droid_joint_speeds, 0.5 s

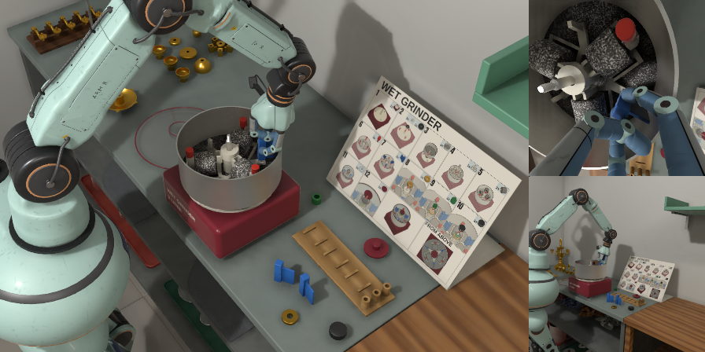R joints 11 32 99 11 58 15, 450 -55 210, -20 19 -96, 80 -53 -27, 23, tips 0 28 100, 19 4 147, -9 6 144. Torso joints 312. Base. Camera -258 -1009 1365, 41 55 -73, 80 -60 0

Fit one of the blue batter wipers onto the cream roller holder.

[0.02, 0.02, 0.02, 0.02, -0.05, 0.05, 0.87, 0.000, 0.000, 0.000, 0.000, 0.000, 0.000, 0.000, 0.000, 0.000, 0.000, 0.000, 0.000, 0.000]
